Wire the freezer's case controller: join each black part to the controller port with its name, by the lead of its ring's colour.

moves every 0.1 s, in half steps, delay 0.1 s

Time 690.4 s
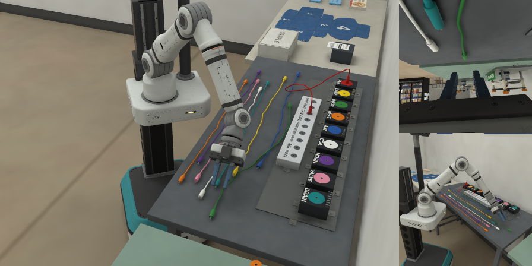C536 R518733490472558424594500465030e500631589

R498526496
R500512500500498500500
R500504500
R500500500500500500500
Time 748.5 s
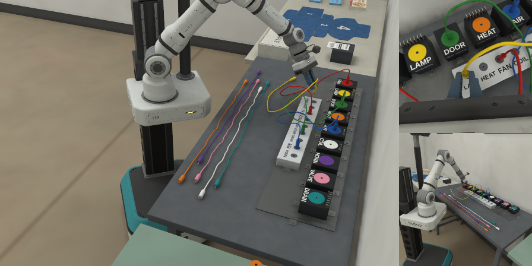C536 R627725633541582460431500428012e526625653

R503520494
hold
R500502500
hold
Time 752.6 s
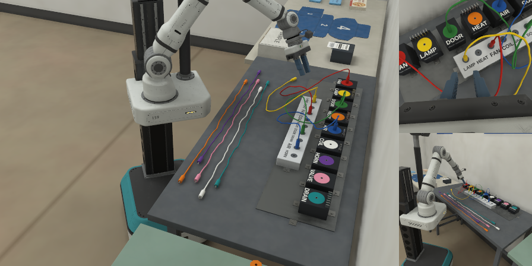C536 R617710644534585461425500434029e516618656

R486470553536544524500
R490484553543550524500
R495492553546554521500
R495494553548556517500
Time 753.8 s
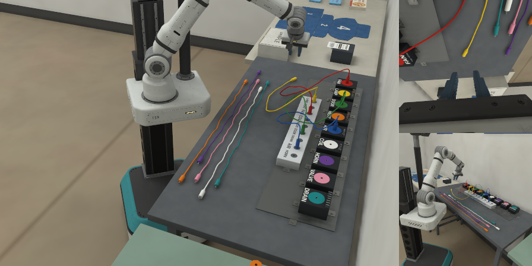C536 R612706678521587546409500541029e516617650

R497554531532542480500
R496552525525536479500
R495550523520530482500
R494550522517526486500
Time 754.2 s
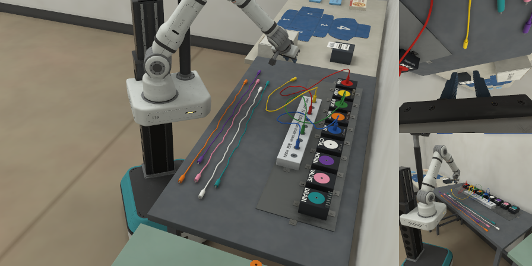C536 R611717685547570554424500565029e513615650

R496552518515524485500
R498556513511520487500
R500558509507514492500
R502554504503508494500
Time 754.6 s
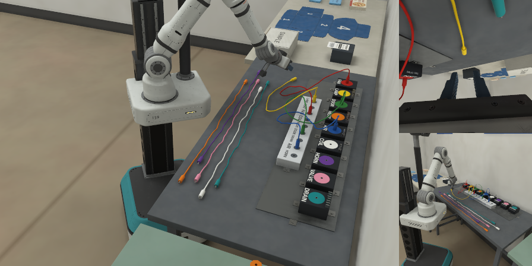C536 R610729689561560552436500577029e518619653

R499544503503504496500
R499532503
R501520502
hold
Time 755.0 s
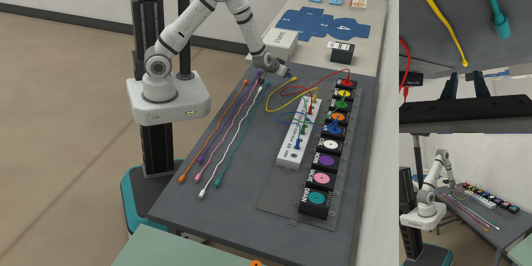C536 R610738689564558551438500578029e525624655

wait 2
R500500500
R500500500500500500492
R505502504
R513506511
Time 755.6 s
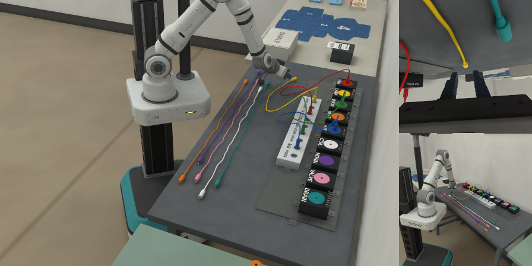C536 R610738689564558551438500578029e526625655

R525512521500498500500
R535516526
R537520526500498500500
R533522523
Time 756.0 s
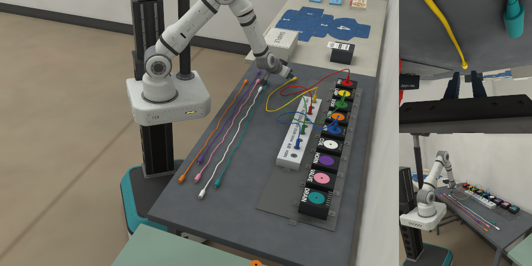C536 R615741693563558551437500578021e529628657

R523522517502498499500
R513522511
R506516506
R504510503
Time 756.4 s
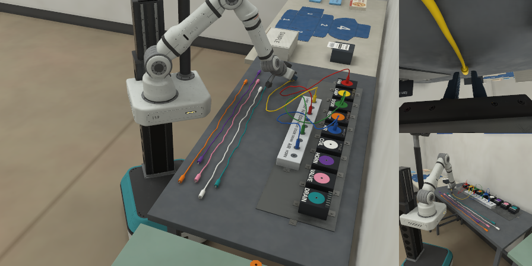C536 R620745697563557553436500577021e534634659

hold
hold
hold
R500500500500500500479
hold
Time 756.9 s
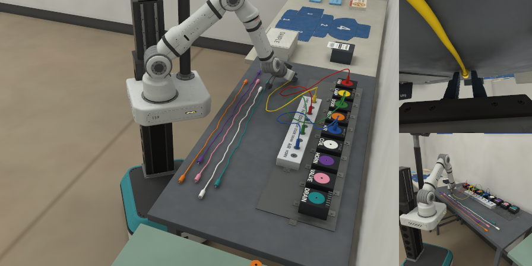C536 R621747698563557553436500577021e535635659

hold
hold
hold
hold
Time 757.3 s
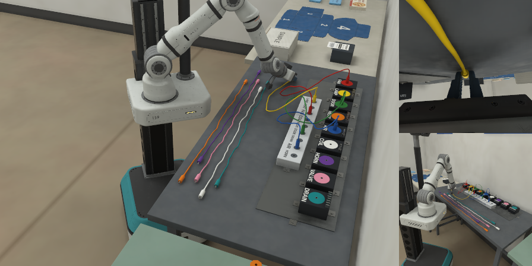C536 R621747698563557553436500577012e535635660

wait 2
R500492500
R499480498
R498466496498498501500
R500456496495496503500
R500446491494492506500
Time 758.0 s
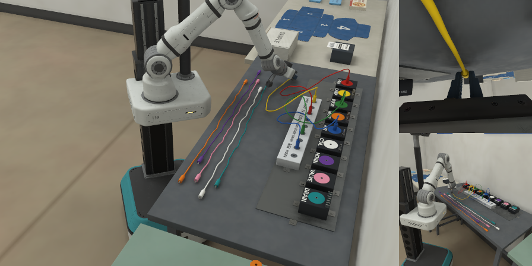C536 R621743697563557553436500577012e533632659

R500438488493486508500
R501438481491482512500
R501440477485478515500
R499442473484476516500
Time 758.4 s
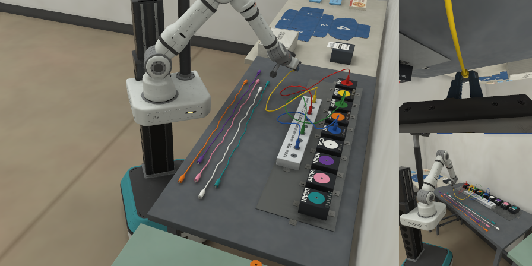C536 R621731695554564555429500570012e526626656

R498440471481472515500
R500434466476466518500
R502430458468462520500
R508436452460456519500
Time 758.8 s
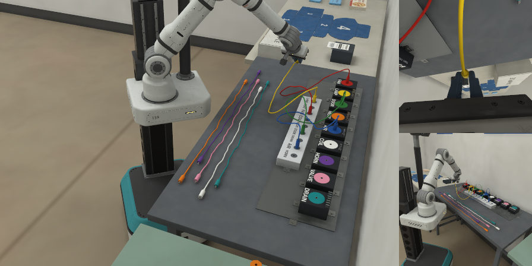C536 R621717688534577553416500554012e523622652

R513448449458452519500
R521468447454450516500
R529484448451448511500
R537496450450446504500
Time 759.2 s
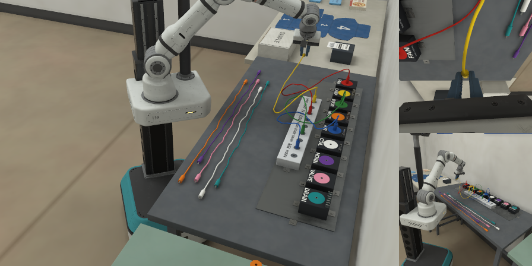C536 R623706677508594534403500523012e529628653

R540502453450446500500
R547504452450446496500
R553502451450446491500
R562502450451446486500
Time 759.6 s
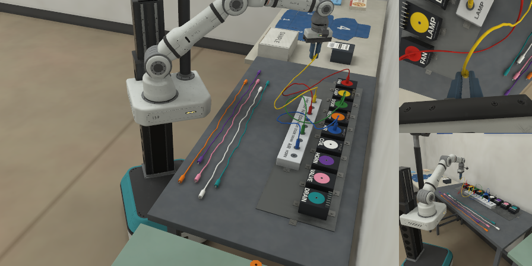C536 R632705666501600499401501484012e539640657

R571500450454446482500
R576504452456448478500
R579510452462452475500
R573528458470460478500
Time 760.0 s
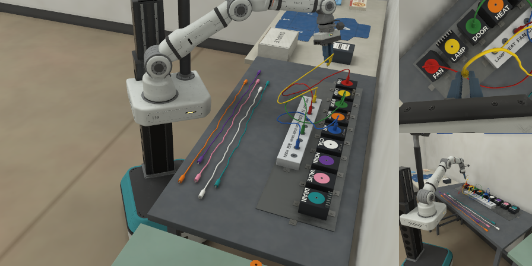C536 R647704655519593468414500449013e543646661

R561546462477468483500
R547564470486478487500
R533574477493486492500
R521570484
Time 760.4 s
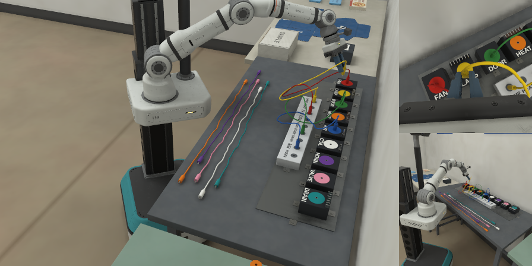C536 R660713647539583459428500430013e546650659

R514558488499498498500
R510540492
R504524495
R504510498
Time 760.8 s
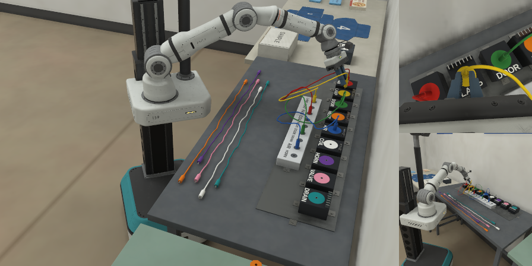C536 R663725644542581459430500429013e549656658

hold
hold
R498500501
hold
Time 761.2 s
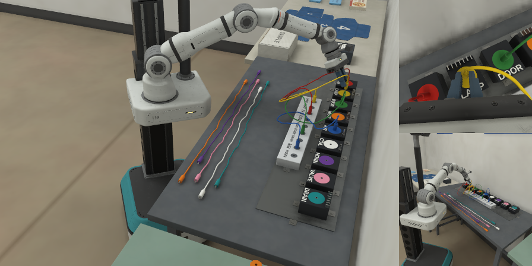C536 R664726644542581459430500428013e550657658

hold
R500504500
R500510500
R499516498
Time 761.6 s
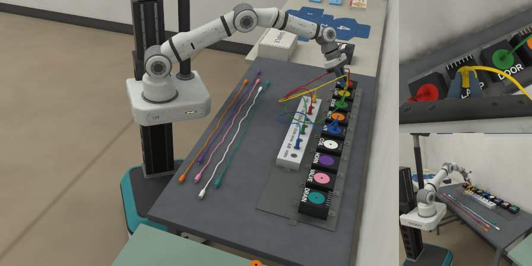C536 R664727644542581459430500428013e550657658

R497518499
R497520499
R500520500
R501522502
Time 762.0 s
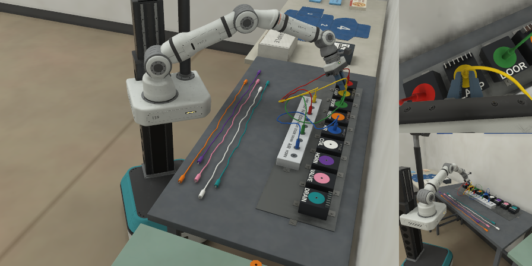C536 R664731643542581459430500428013e550657658

R500530500
R499530498
R499534498
hold
